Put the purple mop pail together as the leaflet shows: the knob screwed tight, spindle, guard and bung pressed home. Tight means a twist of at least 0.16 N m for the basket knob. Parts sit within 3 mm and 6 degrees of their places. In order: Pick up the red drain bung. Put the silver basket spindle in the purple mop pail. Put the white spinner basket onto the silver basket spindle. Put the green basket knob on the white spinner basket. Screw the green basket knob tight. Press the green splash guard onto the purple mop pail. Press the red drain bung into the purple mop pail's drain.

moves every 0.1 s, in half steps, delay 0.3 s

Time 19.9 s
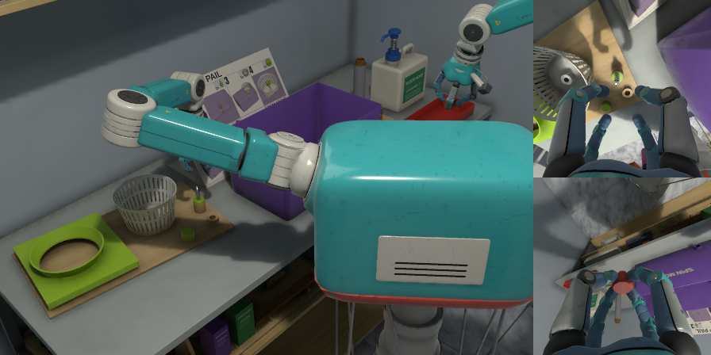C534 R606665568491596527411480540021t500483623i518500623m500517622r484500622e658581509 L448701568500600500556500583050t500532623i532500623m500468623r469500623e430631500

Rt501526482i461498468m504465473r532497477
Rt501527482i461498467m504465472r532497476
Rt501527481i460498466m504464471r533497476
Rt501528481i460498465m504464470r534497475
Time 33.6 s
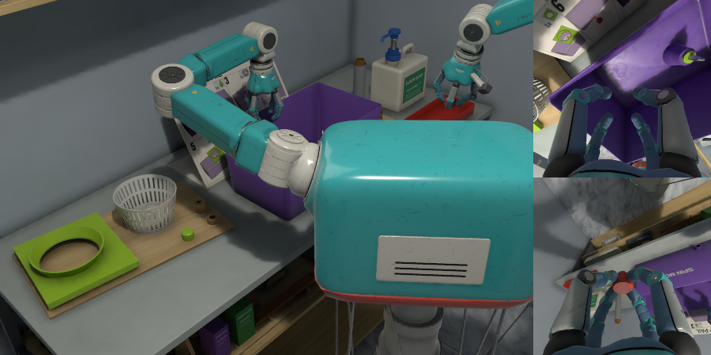C534 R606665568491596526411480540021t500483622i518500623m500517622r484500622e658581509 L490685598500600500555500584044t500528623i528500623m500472623r472500623e443638543

Rt501528480i460497465m506464471r533496476 L404502450
Rt501528480i460497465m506464471r533496476 L404506450
Rt501528480i460497465m506464471r533496476 L405512451
Rt501528480i460497465m506464471r533496476 L405518451
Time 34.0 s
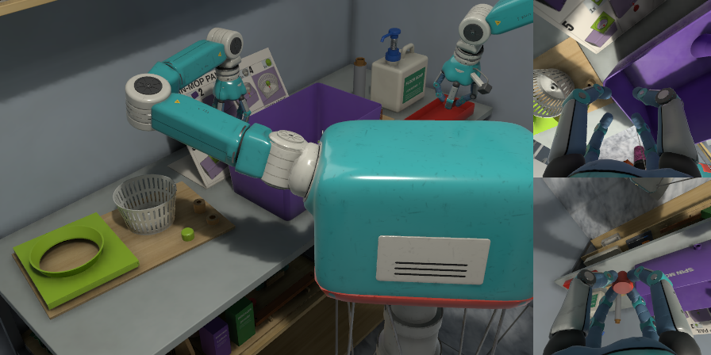C534 R606665568491596526411480540021t500483622i518500623m500517622r484500622e658581509 L469683587500600500555500584044t500528623i528500623m500472623r472500623e433635524

Rt501528480i460497465m506464471r533496476 L405522451
Rt501528480i460497465m506464471r533496476 L408528453
Rt501528480i460497465m506464471r533496476 L409534454e501492452
Rt501528480i460497465m506464471r533496476 L414542456
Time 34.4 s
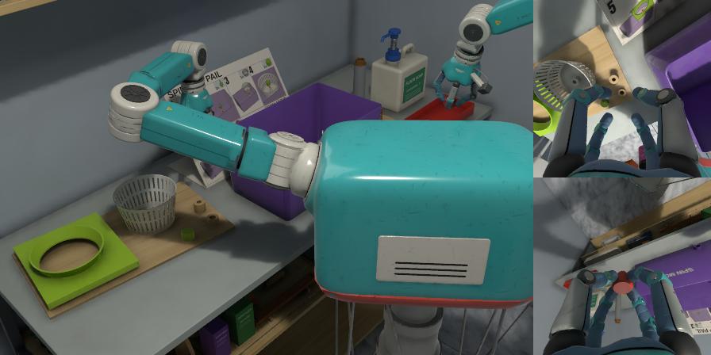C534 R606665568491596526411480540021t500483622i518500623m500517622r484500622e658581509 L448686576500600500555500584044t500528623i528500623m500472623r472500623e430631506

Rt501528480i460497465m506464471r533496476 L416548458
Rt501528480i460497465m506464471r533496476 L424556461
Rt501528480i460497465m506464471r533496476 L433564466
Rt501528480i460497465m506464471r533496476 L452560475
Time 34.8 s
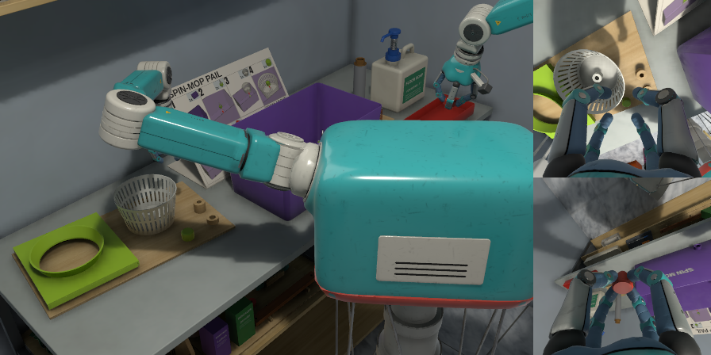C534 R606665568491596526411480540021t500483622i518500623m500517622r484500622e658581509 L428694566500600500555500584044t500528623i528500623m500472623r472500623e431628494

Rt501528480i460497465m506464471r533496476 L472548486
Rt501528480i460497465m506464471r533496476 L489528494
Rt501528480i460497465m506464471r533496476 L497510497
Rt501528480i460497465m506464471r533496476
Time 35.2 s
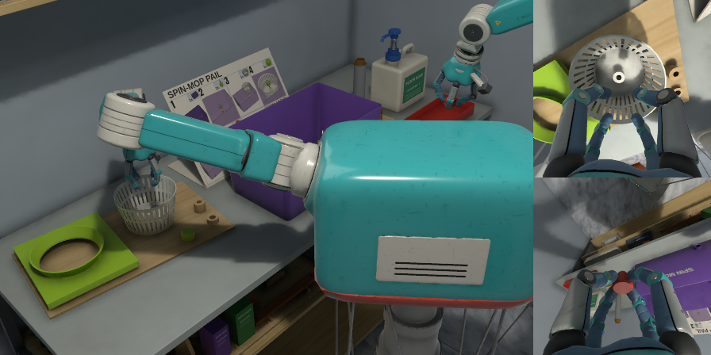C534 R606665568491596527411480540021t500483622i518500623m500517622r484500622e658581509 L414708558500600499555500584044t500528623i528500623m500472623r472500623e431628492

Rt501528480i460497465m506464471r533496476
Rt501528480i460497465m506464471r533496476
Rt501528480i460497465m506464471r533496476
Rt501528480i460497465m506464471r533496476
Rt501528480i460497465m506464471r533496476
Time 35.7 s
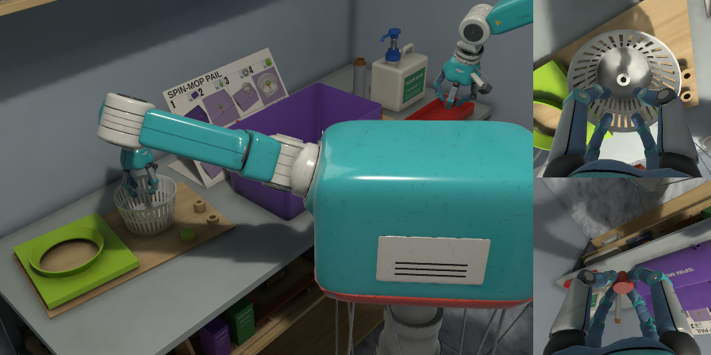C534 R606665568491596527411480540021t500483622i518500623m500517622r484500622e658581509 L412712557500600499555501584044t500528623i528500623m500472623r472500623e431629493

Rt501528480i460497465m506464471r533496476 L500498500
Rt501528480i460497465m506464471r533496476 L501512502
Rt501528480i460497465m506464471r533496476 L501532506
Rt501528480i460497465m506464471r533496476 L499552509502502499500
Rt501528480i460497465m506464471r533496476 L499566509
Rt501528480i460497465m506464471r533496476 L501562508
Rt501528480i460497465m506464471r533496476 L500550504t500498500i499500500m500502500r501500500
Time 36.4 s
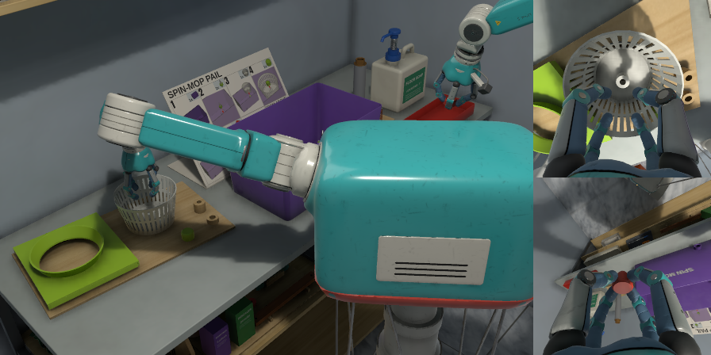C534 R606665568491596527411480540021t500483622i518500623m500517622r484500622e658581509 L413715558500600499555500583044t500528623i528500623m500472623r472500623e430630495

Rt501528480i460497465m506464471r533496476 L501540502t500495500i496500500m500505500r505500500
Rt501528480i460497465m506464471r532496476 L500534500t500495500m500505500
Rt501528480i460497465m506464471r532496476 L500520500t500495500i496500500m500505500r505500500
Rt501528480i460497465m506464471r532496476 Lt500495500i496500500m500505500r505500500
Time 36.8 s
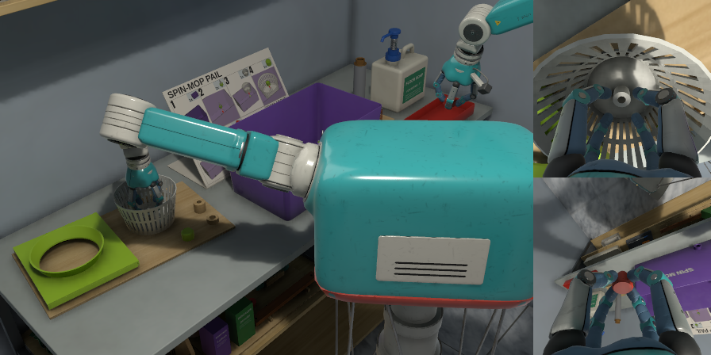C534 R606665568491596527411480540021t500483622i518500623m500517622r484500622e658581509 L413728560500600500556500583043t500528623i528500623m500472623r472500623e429633502

Rt501528480i460497465m506464471r532496476 Lt500495500i496500500m500505500r505500500
Rt501528480i460497465m506464471r532496476 L499498498t500495500i495500500m500505500r505500500
Rt501528480i460497465m506464471r532496476 Lt500495500i495500500m500506500r505500500
Rt501528480i460497465m506464471r532496476 Lt500499500i495500500m500501500r501500500
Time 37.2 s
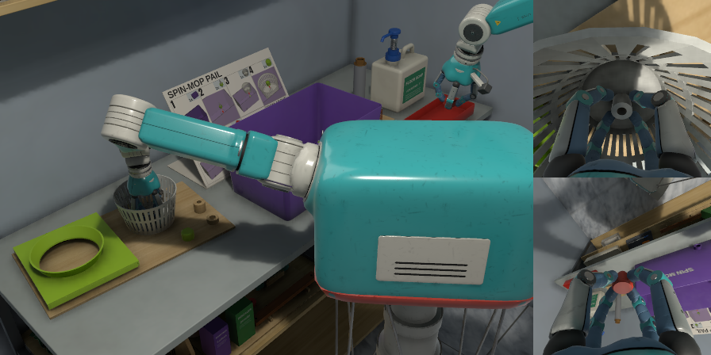C534 R606665568491596527411480540021t500483622i518500623m500517622r484500622e658581509 L413733560500600500556500583032t500522623i524500623m500477623r477500623e429635504

Rt502528480i460497465m506464471r532496476 Li495500500m500500499r500500499
Rt502528480i460497465m506464471r532496476 Lt500498499i498500499m500504498r503500499
Rt502528480i460497465m506464471r532496476 Lt500489495i487500494m500517493r516500493
Rt502528480i460497465m506464471r532496476 Lt500483491i479500488m500525487r524500487
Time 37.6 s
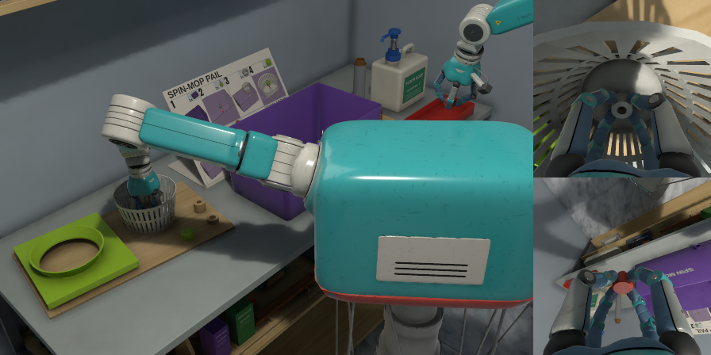C534 R606665568491596527411480540021t500483622i518500623m500517622r484500622e658581509 L413733560500600500556500583025t500518624i519500623m500480624r480500624e429635504

Rt502528480i460497465m506464472r532496476 Lt500483491i478500487m500525486r524500487
Rt502528480i460497465m506464472r532496476 L502482499
Rt502528480i460497465m506464472r532496476 L504460498i479500488m500524487
Rt502528480i460497465m506464471r532496476 L509432501
Rt502528480i460497465m506464472r532496476 L519410505t500483491i479500487m500525486
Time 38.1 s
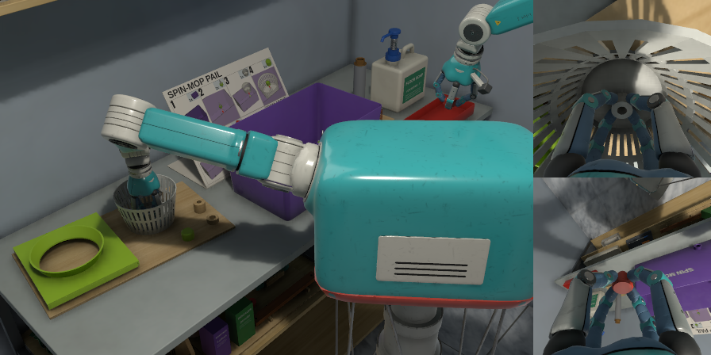C534 R606665568491596527411480540021t500483622i518500623m500517622r484500622e658581509 L413734560500600500556500583022t500516623i517500623m500482623r482500623e429635505

Rt502528480i460497465m506464472r532496476 L532402508t500481489i476500485m500528483r526500484
Rt502528480i460497465m506464472r532496476 L541404510t500479488i473500483m500530481r529500482e504488468
Rt502528480i460497465m506464472r532496476 L552408515t500478487i472500481m500532479r531500480
Rt502528480i460497465m506464472r532496476 L559412520
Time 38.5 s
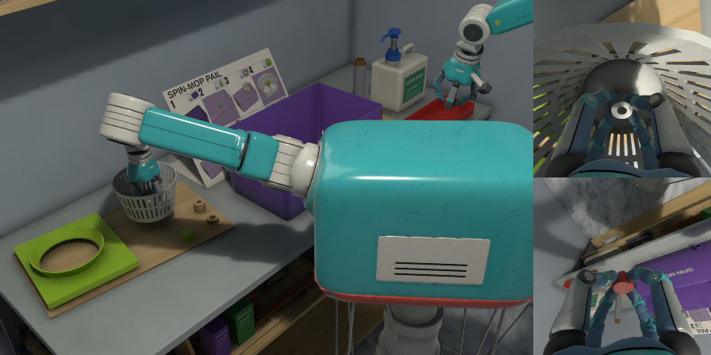C534 R606665568491596527411480540021t500483622i518500623m500517622r484500622e658581509 L415721561500600500556500583021t500516623i517500622m500482623r482500623e430631499

Rt502528480i460497465m506465472r532496476 L567420524
Rt502528480i460497465m506465472r532496476 L572426526r530500480
Rt502528480i460497465m506465472r532496476 L575434529
Rt502528480i460497465m506465472r532496476 L580440533
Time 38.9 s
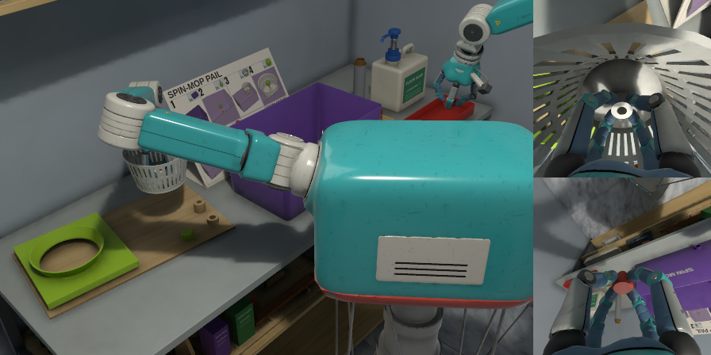C534 R606665568491596527411480540021t500483622i518500623m500517622r484500622e658581509 L426701564500600500556500583021t500516623i516500622m500482623r482500623e430629494

Rt502528480i460496465m506465472r532496476 L586448537
Rt502528480i460496465m506465472r532496476 L588452538500500500500
Rt502528480i460496465m506465472r532496476 L589460540
Rt502528480i460496465m506465472r532496476 L592468541
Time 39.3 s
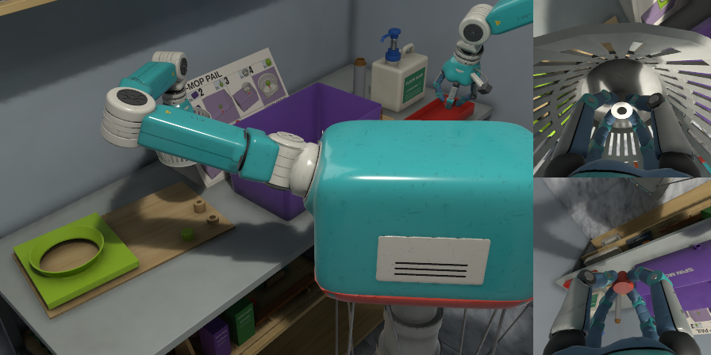C534 R606665568491596527411480540021t500483622i518500623m500517622r484500622e658581509 L442687571500600500556500583021t500516623i516500622m500482623r482500623e430629499

Rt502528480i460496465m506465472r532496476 L592476543
Rt502528480i460496465m506465472r532496476 L593482545e526508587
Rt502528480i460496465m506465472r532496476 L593488545
Rt502528480i460496465m506465472r532496476 L593494545
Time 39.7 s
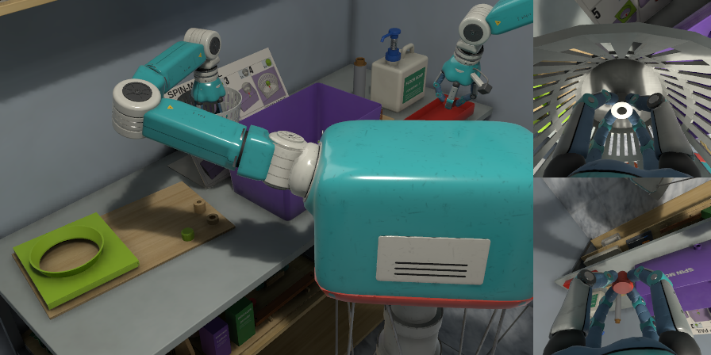C534 R606665568491596527411480540021t500483622i518500623m500517622r484500622e658581509 L462679580500600500556500583021t500516623i516500622m500482623r482500623e431632514

Rt502528480i460496465m506465472r532496476 L594502547
Rt502528480i460496465m506465472r532496477 L594506547
Rt502528480i460496465m506465472r532496477 L591512546
Rt502528480i460496465m506465472r532496476 L591518546
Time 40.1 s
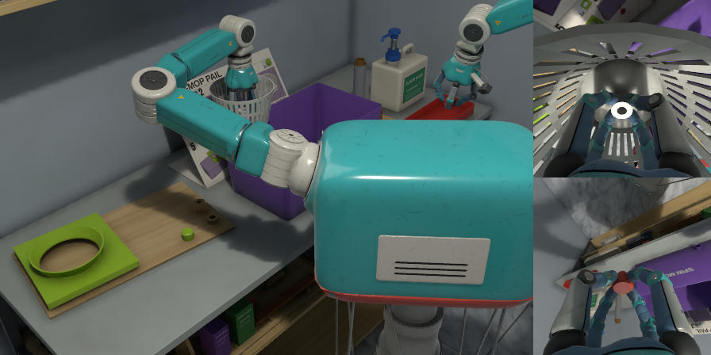C534 R606665568491596527411480540021t500483622i518500623m500517622r484500622e658581509 L482676591500600500556500583021t500516623i516500622m500482623r482500623e438634534

Rt502528480i460496465m506465472r532496476 L590522546e568510567
Rt502528480i460496465m506465472r532496477 L587526545e569510560
Rt502528480i460496465m506465472r532496477 L585534546
Rt502528480i460496465m506465472r532496477 L582540545
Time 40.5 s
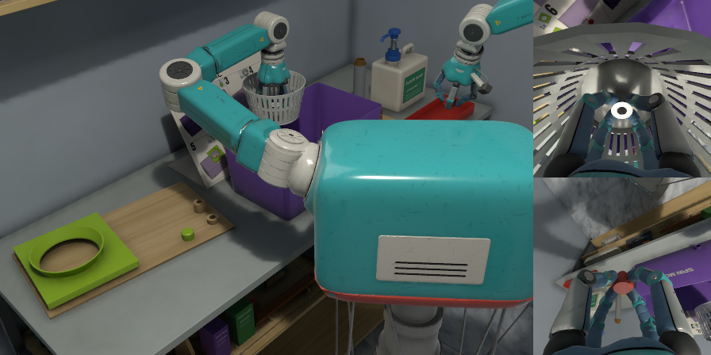C534 R606665568491596527411480540021t500483622i518500623m500517622r484500622e658581509 L500679600500600500556500583021t500516623i516500622m500482623r482500623e451638551

Rt502528480i460496465m506465472r532496477 L576548541
Rt502528480i460496465m506465472r532495477 L568552536
Rt502528480i460496465m506465472r532495477 L550550526
Rt502528480i460496465m506465472r532495477 L533538516
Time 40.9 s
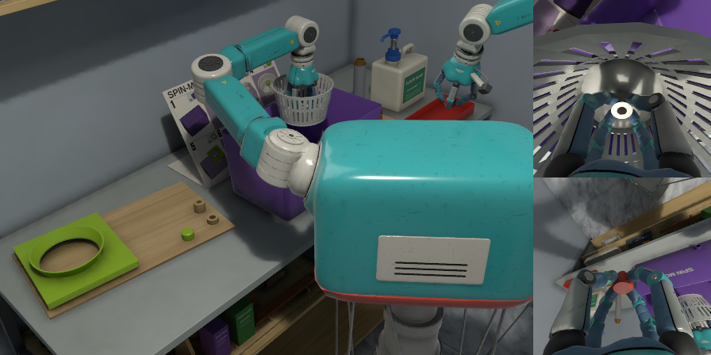C534 R606665568491596527411480540021t500483622i518500623m500517622r484500622e658581509 L521688612500600500556500583021t500516623i516500622m500482623r482500623e467641564

Rt502528480i460496465m506465472r532495477 L515522509
Rt502528480i460496465m506465472r532495477 L504506500
Rt502528480i460496465m506465472r532495477
Rt502528480i460496465m506465472r532495477
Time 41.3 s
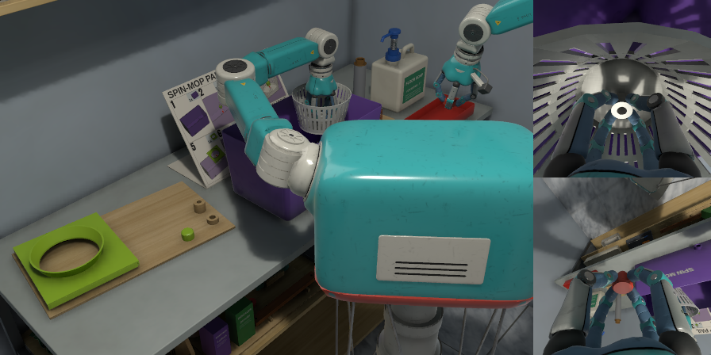C534 R606665569491596526411480540021t500483622i518500623m500517622r484500622e658581509 L532699619500600500556500583021t500516623i516500622m500482623r482500623e478647570

Rt502528480i460496465m506465472r532495477
Rt502528480i460496465m506465472r532495477
Rt502528480i460496465m506465472r532495477
Rt502528480i460496465m506465472r532495477
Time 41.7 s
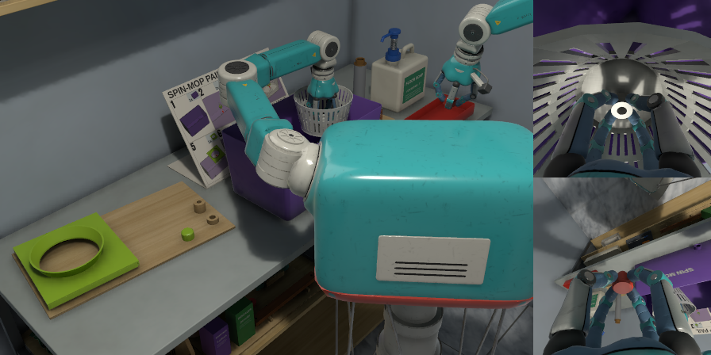C534 R606665568491596526411480540021t500483622i518500623m500517622r484500622e658581509 L533700619500600500556500583021t500516623i516500622m500482623r482500623e478648570

Rt502528480i460496465m506465472r532495477
Rt502528480i460496465m506465472r532495477 L500506500500498500500
Rt502528480i460496465m506465472r532495477 L499518503
Rt502528480i460496465m506465472r532495477 L499524503
Rt502528480i460496465m506465472r532495477 L500522500499500498500
Rt502528480i460496465m507465472r532495477 L499522498
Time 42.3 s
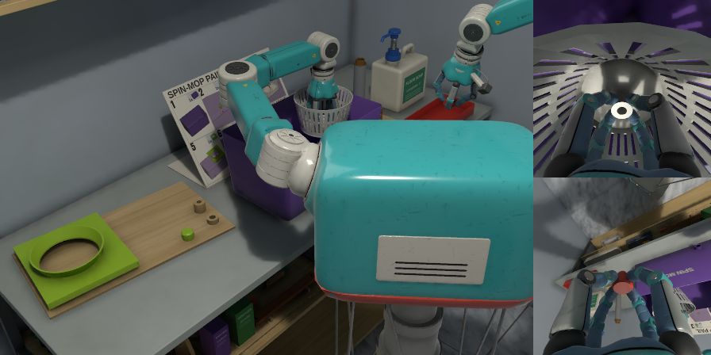C534 R606665568491596526411480540021t500483622i518500623m500517622r484500622e658581509 L533702619500600500555500583021t500516623i516500622m500482623r482500623e478648570

Rt502528480i460496465m507465472r532495477 L499526498
Rt502528480i460496465m507465472r532495477 L501530497
Rt502528480i460496465m507465472r532495477 L501530497
Rt502528480i460496465m507465472r532495477 L499526498
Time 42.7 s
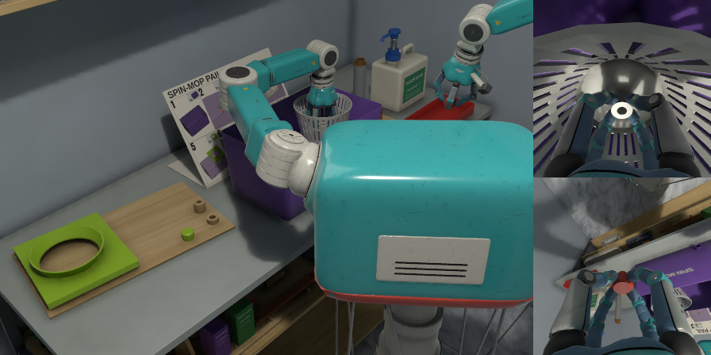C534 R606665568491596526411480540021t500483622i518500623m500517622r484500622e658581509 L533708620501600500555500584021t500516623i516500622m500482623r482500623e478651571

Rt502528480i460496465m507465472r532495477 L499520498
Rt502528480i460496465m507465472r532495477 L500510496
Rt502528480i460496465m507465472r532495477 Lt500478486i471500480m499531479
Rt502528480i460496465m507465472r532495477 Lm499531480r530500481
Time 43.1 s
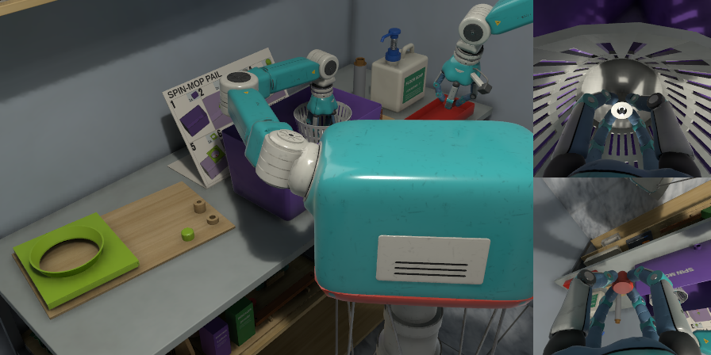C534 R606665569491596526411480540021t500483622i518500623m500517622r484500622e658581509 L533714620501600500555500584021t500516623i516500622m500482623r482500623e479655571

Rt502528480i460496465m507465472r532495477 Lm499531480
Rt502528480i460496465m507465472r532495477 L501502497498500501500t500480488i474500483m499529482r527500483
Rt502528480i460496465m507465472r532495477 Lt500491496i487500494m499514494r513500494
Rt502528480i460496465m507465472r532495477 Lt500501500i500500501m500500501r500500501
Rt502528480i460496465m507465472r532495477 Lt500502500i501500500m500499500r498500500
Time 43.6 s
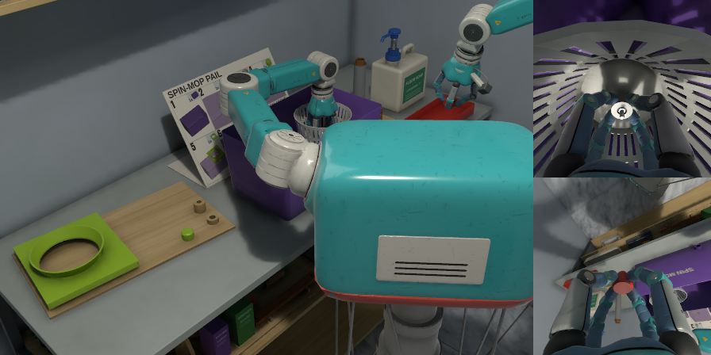C534 R606665568491596526411480540021t500483622i518500623m500517622r484500622e658581509 L533715620501600500555499584021t500516623i516500622m500482623r482500623e478655571

Rt502528480i460496465m507465472r532495477 Lt500503500i502500500m500498500r497500500
Rt502528480i460496465m507465472r532495477 Lt500503499i503500499m500497499r497500499
Rt502528480i460496465m507465472r532495477 Lt500506500i506500500m500495499r495500500
Rt502528480i460496465m507465472r532495477 Li506500500r496500500
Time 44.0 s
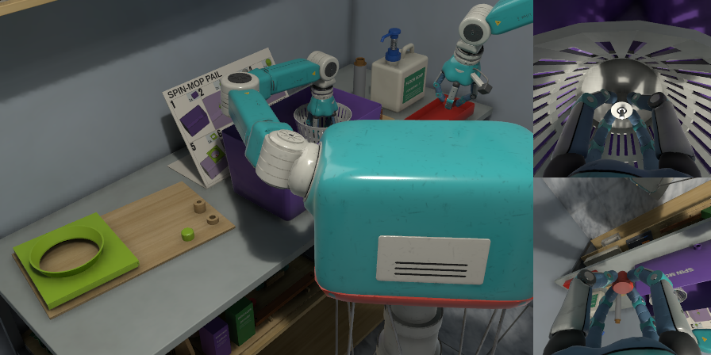C534 R606665568491596527411480540021t500483622i518500623m500517622r484500622e658581509 L533715620500600500555500584025t500518623i519500623m500480624r480500623e479655571

Rt502528480i460496465m507465472r532495477 L499496498i504500500
Rt502528480i460496465m507465472r532495477 Lm500499500r499500500
Rt502528480i460496465m507465472r532495477 L499496498t500502500i502500500m500498500r498500500
Rt502528480i460496465m507465472r532495477 L499480498t500503500i503500500m500497500r497500500
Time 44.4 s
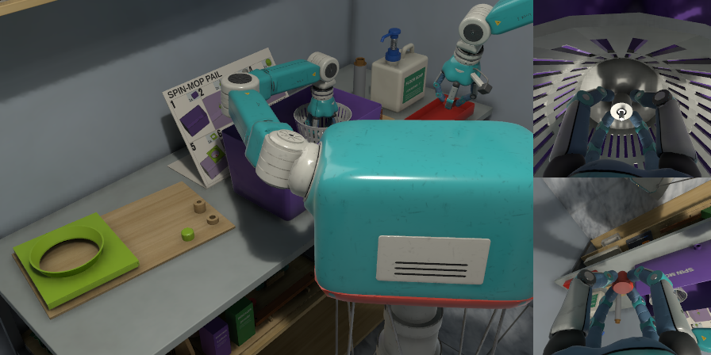C534 R606665568491596526411480540021t500483622i518500623m500517622r484500622e658581509 L533715619500600499555500584035t500524623i524500623m500476623r476500623e479656571

Rt502528480i460496465m507465472r532495477 L499458498t500502500i502500500m500498500r498500500
Rt502528480i460496465m507465472r532495477 L495434493500492500500t500504500i504500500m500496500r496500500
Rt502528480i460496465m507465472r532495477 L490416487501484502500t500503500
Rt502528480i460496465m507465472r532495477 L476408473501476502500m500498500
Rt502528480i460496465m507465472r532495477 L462412457500470500500
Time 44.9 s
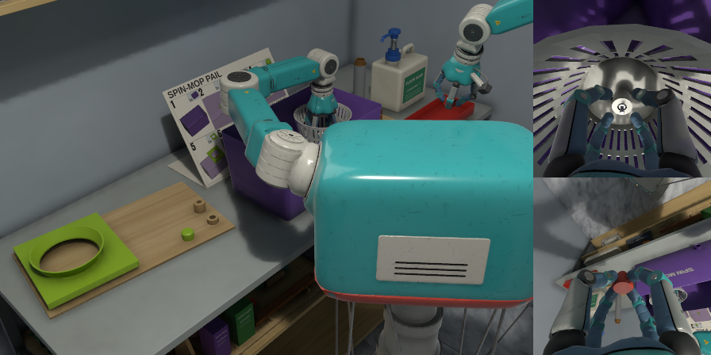C534 R606665569491596526411480540021t500483622i518500623m500517622r484500622e658581509 L533712619500600499555500584041t500527623i527500623m500473623r473500623e479654571

Rt502528480i460496465m507465472r532495477 L448424446500468500500
Rt502528480i460496465m507465472r532495477 L441436438500468500500
Rt502528480i460496465m507465472r532495477 L437448434500466500500
Rt502528480i460496465m507465472r532495477 L431456430500466500500
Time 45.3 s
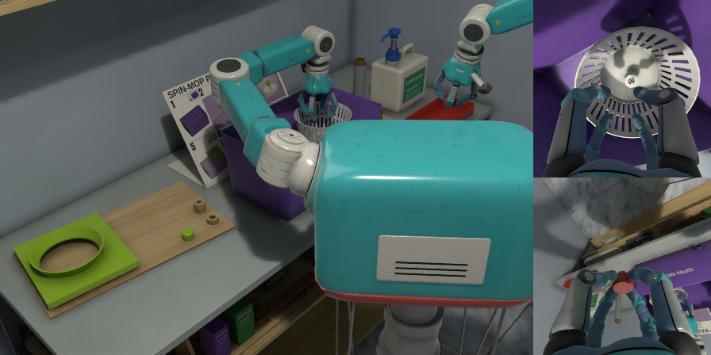C534 R606665568491596526411480540021t500483622i518500623m500517622r484500622e658581509 L528693614500600500540500592046t500530623i530500623m500471623r470500623e472644568

Rt502528480i460496465m507465472r532495477 L427466427498468501500
Rt502528480i460496465m507465472r532495477 L425476428498468501500e430476428
Rt502528480i460496465m507465472r532495477 L425484428500468500500
Rt502528480i460496465m507465472r532495477 L423490427499468498500
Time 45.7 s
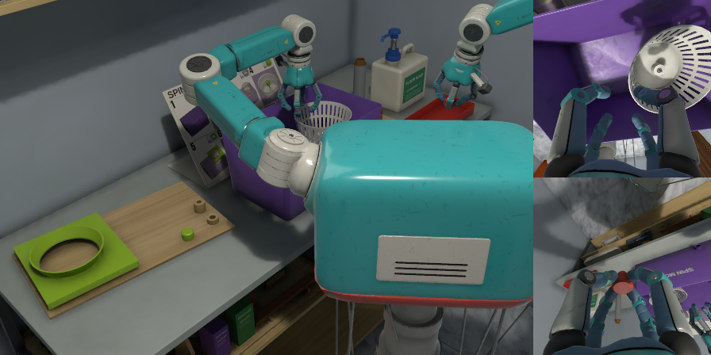C534 R606665568491596526411480540021t500483622i518500623m500517622r484500622e658581509 L514682600500600500516500599046t500530623i530500623m500471623r470500623e457638557

Rt502528480i460496465m507465472r532495477 L423498427497468499500
Rt502528480i460496465m507465472r532495477 L422506429498468501500
Rt502528480i460496465m507465472r531495477 L422514431500468500500
Rt502528480i460496465m507465472r531495477 L422518431500468500500
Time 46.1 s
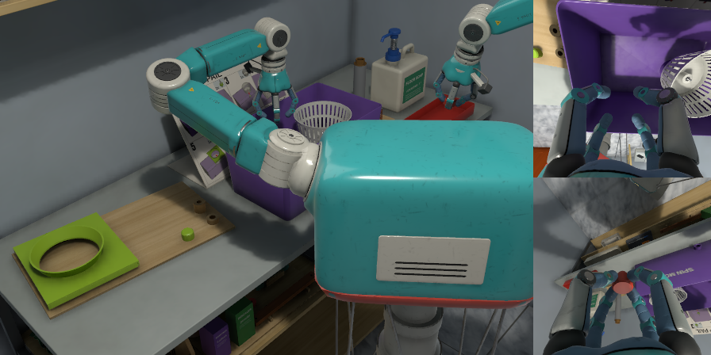C534 R606665568491596526411480540021t500483622i518500623m500517622r484500622e658581509 L498678584500600500491500600046t500530623i530500623m500471623r470500623e442634539

Rt502528480i460496465m507465472r531495477 L423524433498468501500
Rt502528480i460496465m507465472r531495477 L424530435498468501500
Rt502528480i460496465m507465472r531495477 L425538436500468500500
Rt502528480i460496465m507465472r531495477 L426542438500468500500e505486395
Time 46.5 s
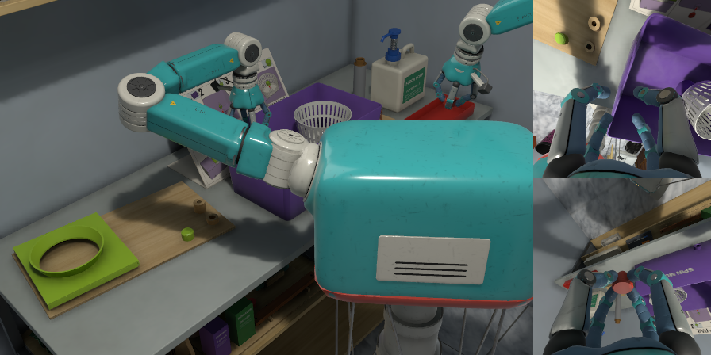C534 R606665568491596526411480540021t500483622i518500623m500517622r484500622e658581509 L481681569501600500467500595046t500530623i530500623m500471623r470500623e432631515

Rt502528480i460496465m507465472r531495477 L429548441500468500500e510490407
Rt502528480i460496465m507465472r531495477 L431552445500468500500e515490419
Rt502528480i460496465m507465472r531495477 L431558447498466501500e517488434
Rt502528480i460496465m507465472r531495477 L435564450499466503500
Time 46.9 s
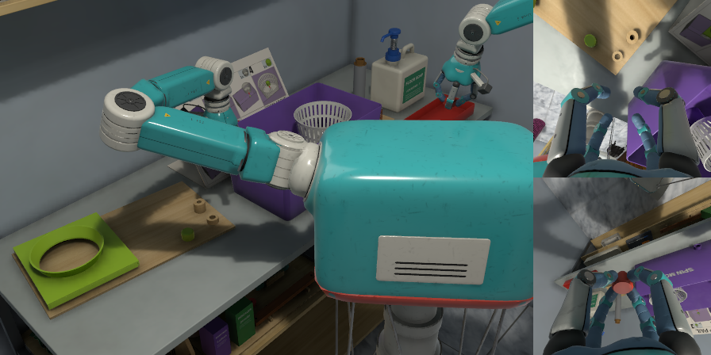C534 R606665568491596526411480540021t500483622i518500623m500517622r484500622e658581509 L465690555501600500445501584046t500530623i530500623m500471623r470500623e431628491

Rt502528480i460496465m507465472r531495477 L441568458501474502500
Rt502528480i460496465m507465472r531495477 L447570464500482500500
Rt502528480i460496465m507465472r531495477 L460560472500490500500
Rt502528480i460496465m507465472r531495477 L475546482
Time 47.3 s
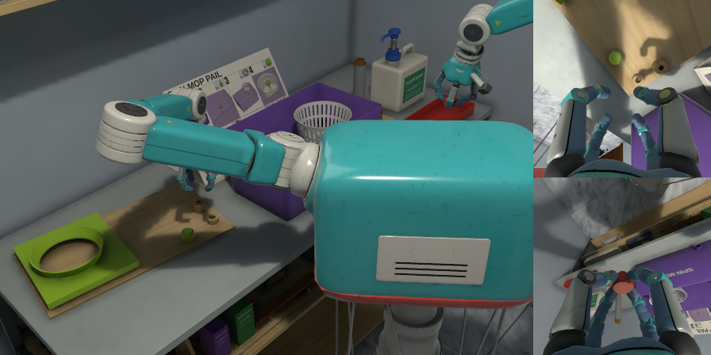C534 R606665568491596526411480540021t500483622i518500623m500517622r484500622e658581509 L450703543500600499426501567046t500530623i530500623m500471623r470500623e435626476

Rt502528480i460496465m507465472r531495477 L488526492
Rt502528480i460496465m507465472r531495477
Rt502528480i460496465m507465472r531495477
Rt502528481i460496466m507465473r531495478
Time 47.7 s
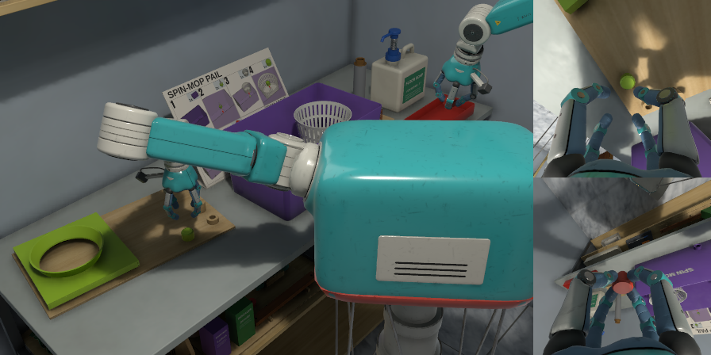C534 R606665568491596527411480540021t500483622i518500623m500517622r484500622e658581509 L441716537500600500421501561046t500530623i530500623m500471623r470500623e436624475

Rt502528481i460496466m507465473r531495478
Rt502528480i460496465m507465473r531495478
Rt502528480i460496465m507465473r531495478
Rt502528480i460496465m507465473r531495478
Rt502528480i460496465m507465472r531495477
Rt502528480i460496465m507465472r531495477
Rt502528481i460496466m507465473r531495478
Rt502528481i460496466m507465473r531495478 L500500500
Rt502528480i460496465m507465473r531495478
Rt502528480i460496465m507465473r531495478 L500498500
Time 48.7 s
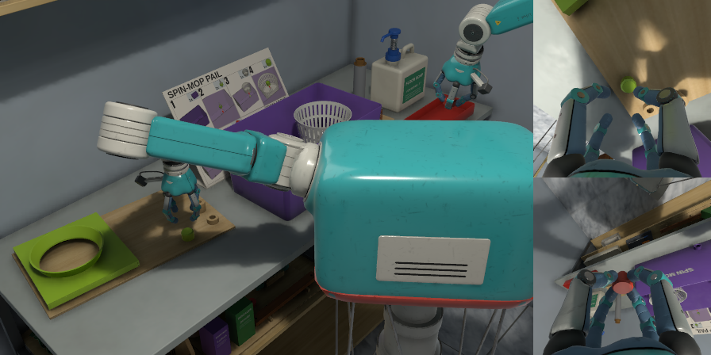C534 R606665568491596527411480540021t500483622i518500623m500517622r484500622e658581509 L441717537500600500421500561046t500530623i530500623m500471623r470500623e435624476

Rt502528480i460496465m507465473r531495478
Rt502528480i460496465m507465473r531495478
Rt502528480i460496465m507465473r531495478 L500502500
Rt502528480i460496465m507465473r531495478 L500518504
Rt502528480i460496465m507465473r531495478 L498534510
Rt502528480i460496465m507465473r531495478 L497548512e483518538
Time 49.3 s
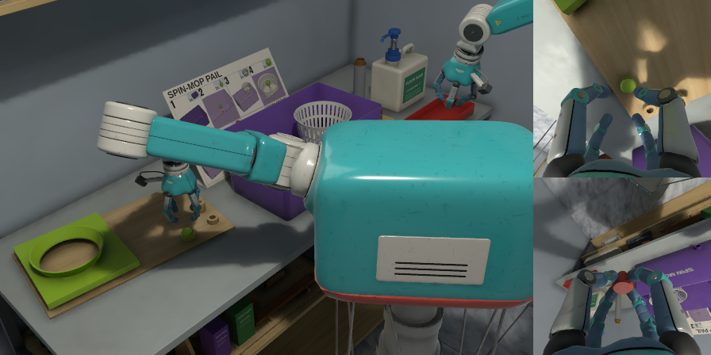C534 R606665568491596527411480540021t500483622i518500623m500517622r484500622e658581509 L441718537500600500421500561046t500530623i530500623m500471623r470500623e435624476

Rt502528480i460496465m507465473r531495478 L497552512
Rt502528480i460496465m507465473r531495478 L499544507
Rt502528480i460496465m507465473r531495478 L499536503t500495500i496500500m500505500r505500500
Rt502528480i460496465m507465473r531495478 L500532500
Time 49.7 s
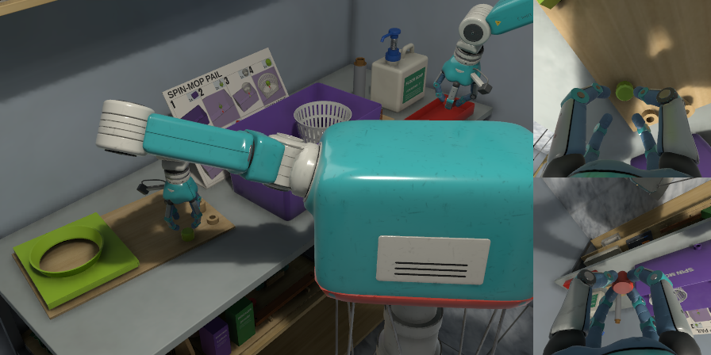C534 R606665568491596526411480540021t500483622i518500623m500517622r484500622e658581509 L440726539500600499421501561046t500530623i530500623m500471623r470500623e433626482

Rt502528480i460496465m507465473r531495478 L500524500t500495500i496500500r505500500
Rt502528480i460496465m507465473r531495478 L500512500t500495500i496500500m500505500r505500500
Rt502528480i460496465m507465473r531495478 Lt500495500i496500500m500505500r505500500
Rt502528480i460496465m507465473r531495478 Lt500495500i496500500m500505500r505500500
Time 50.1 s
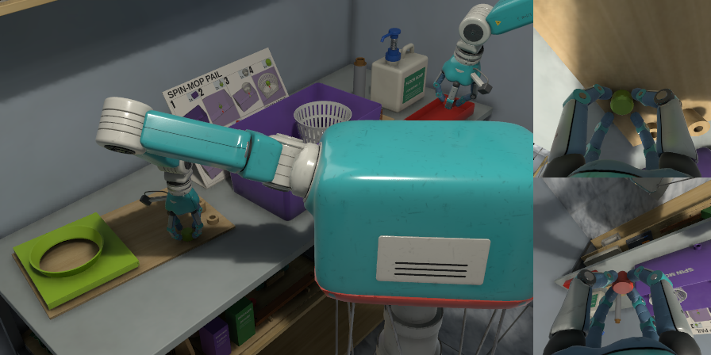C534 R606665568491596527411480540021t500483622i518500623m500517622r484500622e658581509 L440735540500600499421501561038t500526623i527500623m500474623r474500623e431629489

Rt502528480i460496465m507465473r531495478 Lt500495500i496500500m500505500r505500500
Rt502528480i460496465m507465473r531495478 Lt500500499i496500500m500500499r505500500
Rt502528480i460496465m507465473r531495478 Lt500501499i496500500m500500499r500500499
Rt502528480i460496465m507465473r531495478 Lt500492497i492500497m500511496r509500496
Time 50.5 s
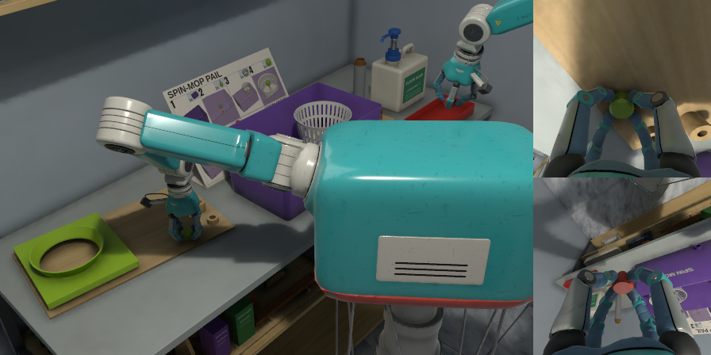C534 R606665568491596527411480540021t500483622i518500623m500517622r484500622e658581509 L440736540500600499421500561030t500521624i523500623m500478623r479500623e430630490

Rt502528480i460496465m507465473r531495478 Lt500483493i480500490m500523490r521500489
Rt502528480i460496465m507465473r531495478 Lt500480490i474500485m500528485r527500484
Rt502528480i460496465m507465473r531495478 Lt500483492i479500489m500524488r523500488
Rt502528480i460496465m507465473r531495478 L499492498502498499500t500484492r522500488
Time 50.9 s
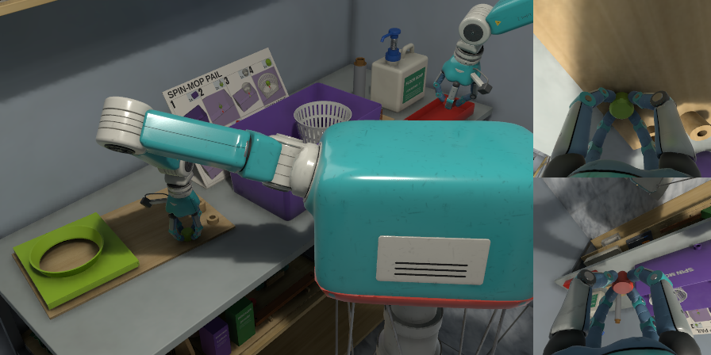C534 R606665568491596527411480540021t500483622i518500623m500517622r484500622e658581509 L440736540500600500421500561027t500520623i521500623m500479623r480500623e430630490

Rt502528480i460496465m507465473r531495478 L500472500
Rt502528480i460496465m507465473r531495478 L503448503500496500500
Rt502528480i460496465m507465473r531495478 L508424509500490500500
Rt502528480i460496465m507465473r531495478 L516410517500484500500e509492461
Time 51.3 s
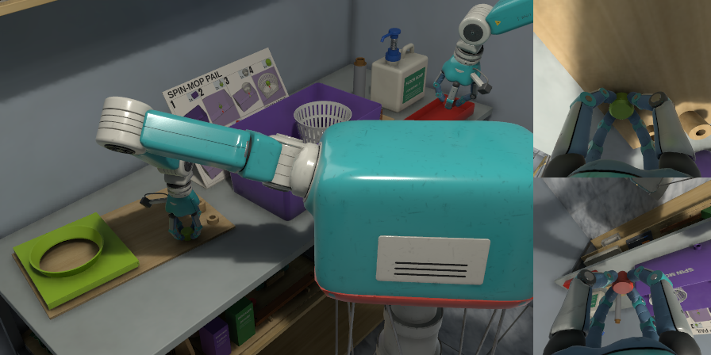C534 R606665568491596526411480540021t500483622i518500623m500517622r484500622e658581509 L440734540500600500420500560026t500519623i520500623m500480623r481500623e431629490

Rt502528480i460496465m507465473r531495478 L526406526500482500500e506500473
Rt502528480i460496465m507465473r531495478 L534408533500480500500t500482490i477500487m500526485r524500486e501502493
Rt502528480i460496465m508465473r531495478 L542414541500480500500t500480489i474500485m500529483r527500484e496504515
Rt502528480i460496465m508465473r531495478 L547420548500482500500t500482490i477500487m500526485r524500486e490508533
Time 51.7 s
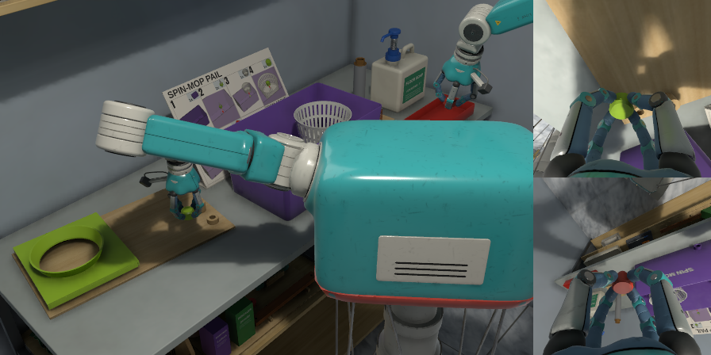C534 R606665568491596527411480540021t500483622i518500623m500517622r484500622e658581509 L443718543500600500415500553026t500519623i520500623m500480623r481500623e433627482

Rt502528480i460496465m508465473r531495478 L551426552500482500500t500484492i480500489m500524487r522500488
Rt502528480i460496465m508465473r531495478 L557432556500480500500
Rt502528480i460496465m508465473r531495478 L562440558499480498500
Rt502528480i460496465m508465473r531495478 L565446559499482498500
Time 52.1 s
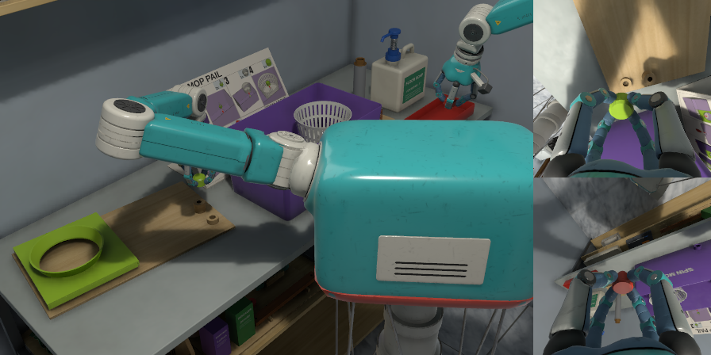C534 R606665568491596527411480540021t500483622i518500623m500517622r484500622e658581509 L452700553500600500409499541025t500518623i520500622m500480623r481500623e432628484

Rt502528480i460496465m508465473r531495478 L567452560500482500500
Rt502528480i460496465m508465473r531495478 L573460562500482500500
Rt502528480i460496465m508465473r531495478 L575466564500480500500
Rt502528480i460496465m508465473r531495478 L576472565502480499500
